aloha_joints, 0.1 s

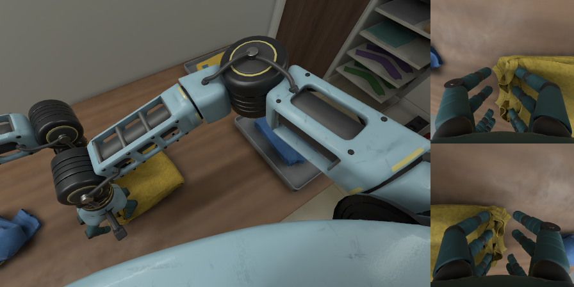R joints 89 -17 -105 89 -91 63 168, 258 207 41, -6 21 -98, -46 86 21, 37, tips 18 -28 131, 19 25 130, -19 25 130, -19 -25 130. L joints 95 59 -113 124 -96 86 -1, 355 250 43, -13 18 -97, 40 -89 -22, 37, tips 19 28 130, 19 -25 130, -19 -25 130, -19 25 130. Torso joints 679. Base. Head -14 60. Camera 118 -14 542, 48 -12 -87, -25 -97 0
[1.666, 1.035, -1.977, 2.159, -1.678, 1.498, -0.012, 0.33, 0.019, 0.028, 0.130, 0.019, -0.025, 0.130, -0.019, -0.025, 0.130, -0.019, 0.025, 0.130, 1.549, -0.291, -1.831, 1.561, -1.597, 1.096, 2.940, 0.33, 0.018, -0.028, 0.131, 0.019, 0.025, 0.130, -0.019, 0.025, 0.130, -0.019, -0.025, 0.130, 0.679, 0.000, 0.000, 0.000, -0.250, 1.049]

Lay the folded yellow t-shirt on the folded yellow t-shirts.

[1.688, 1.062, -2.013, 2.167, -1.683, 1.518, -0.031, 0.40, 0.019, 0.030, 0.131, 0.019, -0.030, 0.131, -0.019, -0.030, 0.131, -0.019, 0.031, 0.131, 1.526, -0.318, -1.826, 1.529, -1.606, 1.067, 2.929, 0.39, 0.018, -0.030, 0.131, 0.019, 0.031, 0.131, -0.019, 0.030, 0.131, -0.019, -0.031, 0.131, 0.679, 0.000, 0.000, 0.000, -0.253, 1.048]
